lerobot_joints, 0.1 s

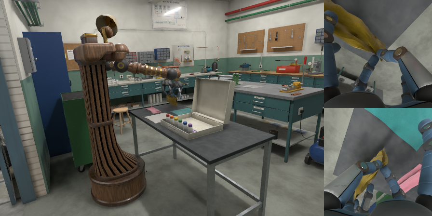R joints 24 76 -87 80 76 -90 -110, 769 -60 143, 0 0 -100, -97 25 0, 0, tips 0 2 176, 116 0 177, 0 21 175, -116 0 176. L joints 33 82 -94 85 82 -85 45, 762 144 142, 0 0 -100, -99 14 0, 0, tips 0 9 177, 116 0 177, 0 -10 177, -116 0 177. Torso joints 364. Base. Camera -444 -1877 590, 47 85 -26, 87 -49 -5
{"right_j1.pos": 23.7, "right_j2.pos": 76.2, "right_j3.pos": -86.9, "right_j4.pos": 79.6, "right_j5.pos": 75.7, "right_j6.pos": -90.3, "right_j7.pos": -110.0, "right_grip.pos": 0, "right_thumb_x.pos": 0.0, "right_thumb_y.pos": 1.6, "right_thumb_z.pos": 175.7, "right_index_x.pos": 115.7, "right_index_y.pos": 0.0, "right_index_z.pos": 176.8, "right_middle_x.pos": 0.4, "right_middle_y.pos": 20.7, "right_middle_z.pos": 175.1, "right_ring_x.pos": -116.0, "right_ring_y.pos": 0.2, "right_ring_z.pos": 176.5, "left_j1.pos": 32.9, "left_j2.pos": 81.6, "left_j3.pos": -94.5, "left_j4.pos": 85.0, "left_j5.pos": 81.7, "left_j6.pos": -84.6, "left_j7.pos": 44.6, "left_grip.pos": 0, "left_thumb_x.pos": 0.0, "left_thumb_y.pos": 9.2, "left_thumb_z.pos": 176.9, "left_index_x.pos": 115.9, "left_index_y.pos": 0.4, "left_index_z.pos": 177.1, "left_middle_x.pos": -0.3, "left_middle_y.pos": -10.3, "left_middle_z.pos": 176.5, "left_ring_x.pos": -116.1, "left_ring_y.pos": -0.3, "left_ring_z.pos": 176.5, "t1.pos": 363.5, "forward.pos": 0.0, "left.pos": 0.0, "turn_left.pos": 0.0}

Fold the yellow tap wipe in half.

{"right_j1.pos": 23.7, "right_j2.pos": 76.2, "right_j3.pos": -86.9, "right_j4.pos": 79.6, "right_j5.pos": 75.7, "right_j6.pos": -90.3, "right_j7.pos": -110.0, "right_grip.pos": 0, "right_thumb_x.pos": 0.0, "right_thumb_y.pos": 16.5, "right_thumb_z.pos": 165.1, "right_index_x.pos": 115.3, "right_index_y.pos": 0.0, "right_index_z.pos": 177.0, "right_middle_x.pos": 0.2, "right_middle_y.pos": -0.1, "right_middle_z.pos": 163.2, "right_ring_x.pos": -115.9, "right_ring_y.pos": 0.1, "right_ring_z.pos": 176.4, "left_j1.pos": 32.9, "left_j2.pos": 81.6, "left_j3.pos": -94.5, "left_j4.pos": 85.0, "left_j5.pos": 81.7, "left_j6.pos": -84.6, "left_j7.pos": 44.6, "left_grip.pos": 0, "left_thumb_x.pos": 0.0, "left_thumb_y.pos": -7.6, "left_thumb_z.pos": 165.7, "left_index_x.pos": 116.3, "left_index_y.pos": 0.4, "left_index_z.pos": 176.6, "left_middle_x.pos": 0.0, "left_middle_y.pos": 14.4, "left_middle_z.pos": 159.3, "left_ring_x.pos": -116.3, "left_ring_y.pos": -0.3, "left_ring_z.pos": 176.4, "t1.pos": 363.6, "forward.pos": 0.0, "left.pos": 0.0, "turn_left.pos": 0.0}
